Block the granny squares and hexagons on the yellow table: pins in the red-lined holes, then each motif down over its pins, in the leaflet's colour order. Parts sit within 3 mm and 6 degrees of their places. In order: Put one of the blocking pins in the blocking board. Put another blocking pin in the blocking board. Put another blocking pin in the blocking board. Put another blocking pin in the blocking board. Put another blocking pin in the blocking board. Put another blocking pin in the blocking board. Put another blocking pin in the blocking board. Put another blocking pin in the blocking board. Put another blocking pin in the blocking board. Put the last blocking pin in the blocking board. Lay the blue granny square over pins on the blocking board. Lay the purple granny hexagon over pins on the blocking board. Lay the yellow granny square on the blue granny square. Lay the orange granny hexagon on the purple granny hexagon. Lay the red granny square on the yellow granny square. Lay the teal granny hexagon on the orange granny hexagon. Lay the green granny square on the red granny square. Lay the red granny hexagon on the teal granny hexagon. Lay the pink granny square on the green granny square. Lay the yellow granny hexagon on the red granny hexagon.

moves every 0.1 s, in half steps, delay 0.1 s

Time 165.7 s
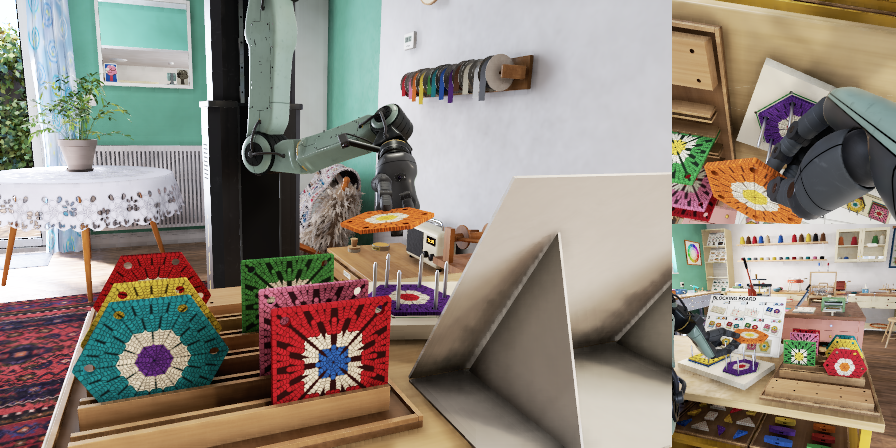C512 R526537449490505401512599504001t519545648i531565650m508565650r487551567e461518549

R517550506496482512500
R505524502500492504500
R502510499
R499504498
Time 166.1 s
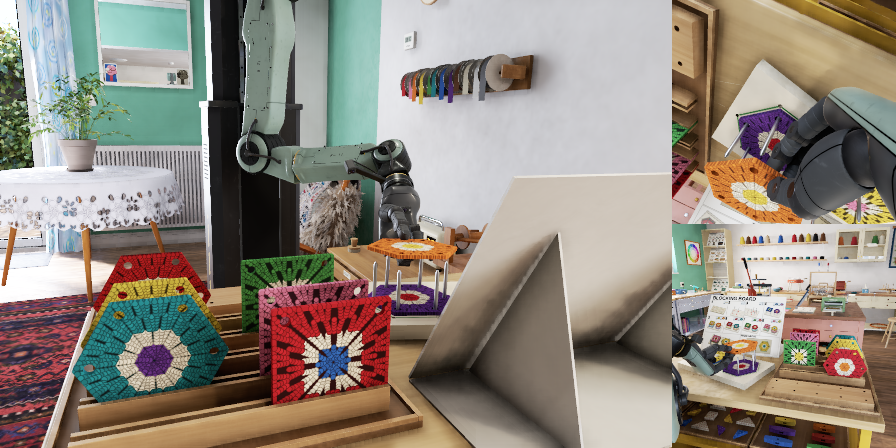C512 R532548451506499400500600499001t519545648i531565650m508565650r487551567e458517550

hold
hold
R500504500504502499500
R500508500506502498500
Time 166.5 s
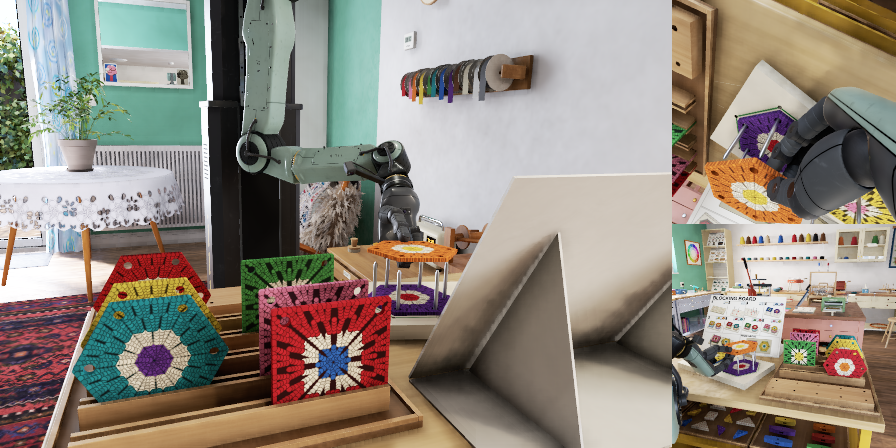C512 R532549450506500400500600500001t519545648i531565650m508565650r487551567e458517550

R499510498506502500500
R499512498506502500500
R499508496
R499506496
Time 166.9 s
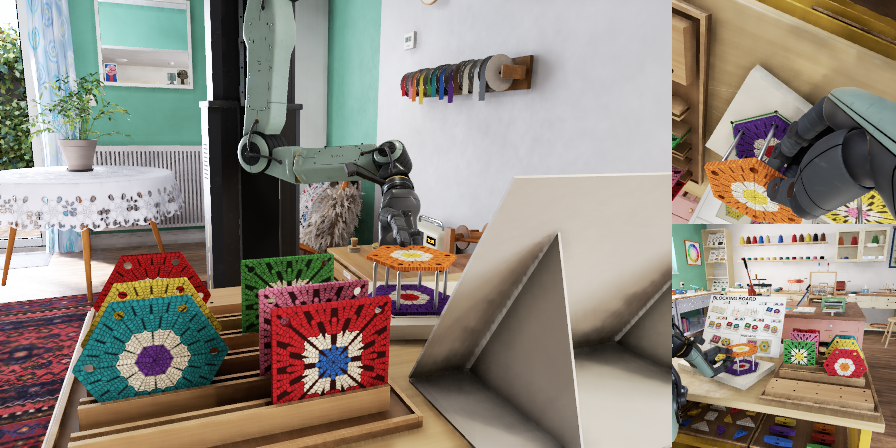C512 R532551450505504400501600504001t519545648i531565650m508565650r487551567e460518549

R497504499
R496502501
R495500504
R498500505
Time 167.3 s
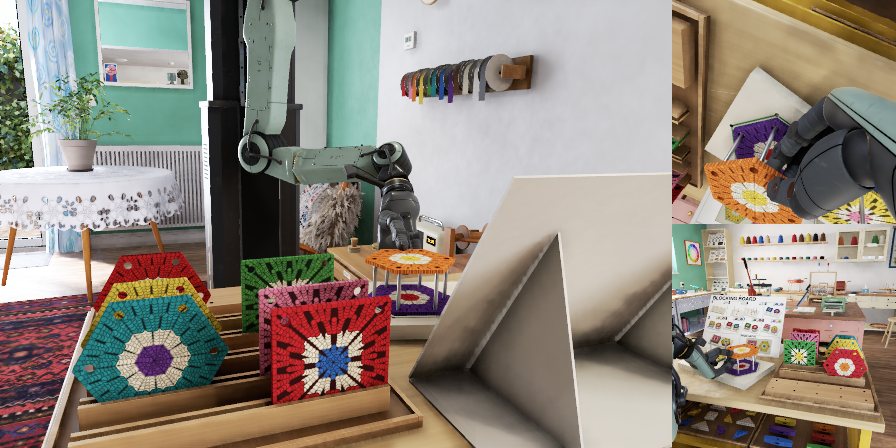C512 R531552450504505400501600505001t519545648i531565650m508565650r487551567e460518550

R502500506
R506500504
R507502502
R506502498
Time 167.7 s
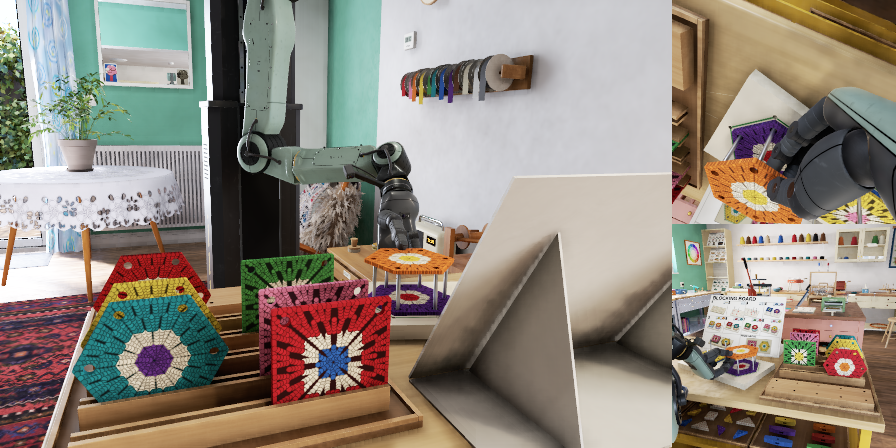C512 R531552451504505400501600505001t519545648i531565650m508565650r487551567e459518550

R504500494
R502500493
R498500494
R495502498
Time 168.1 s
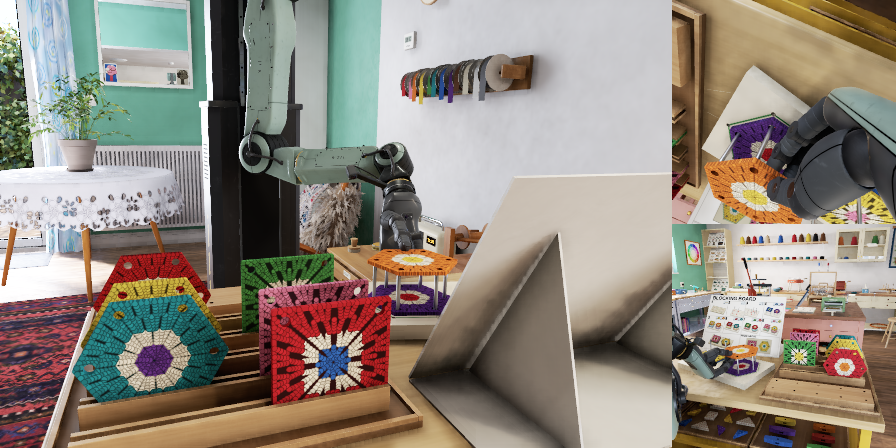C512 R532553450504505400501600505001t519545648i531565650m508565650r487551567e460518549

R496504501
R498506505
R500508504
R501510502
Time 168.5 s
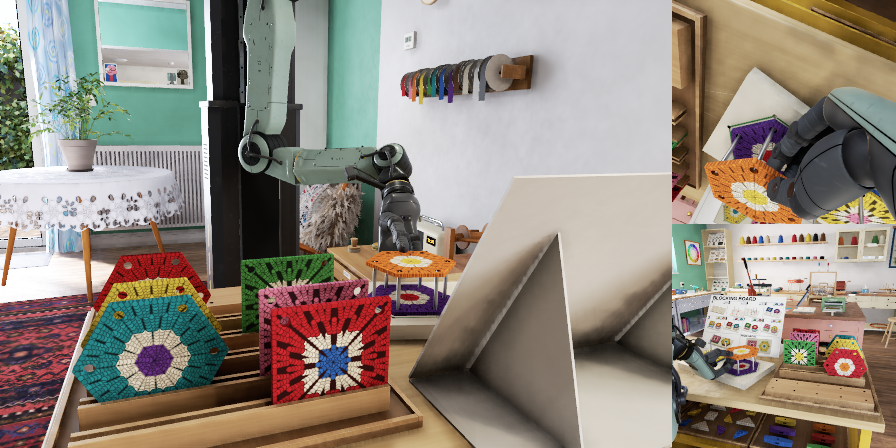C512 R531553450504505400501600505001t519545648i531565650m508565650r487551567e460518549

R500506500
hold
hold
R499502498513500501500
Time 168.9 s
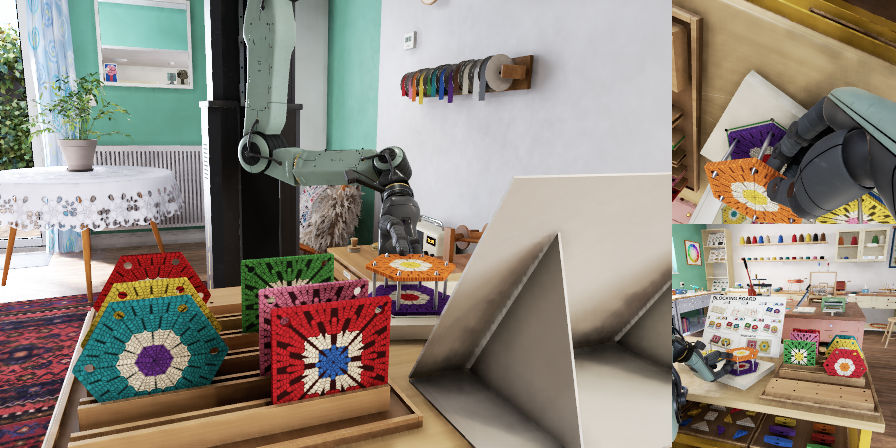C512 R531555450504505400501600505001t519545648i531565650m508565650r487551567e460518549

R500504496529500502500t501509498i499495498m500496498r500501500
R502502493533500502500t500503499i500498499m500498499r500501500
R502500493533500502500t500499500i500501500m500501500r500499500
R500504494533500502500r500499500
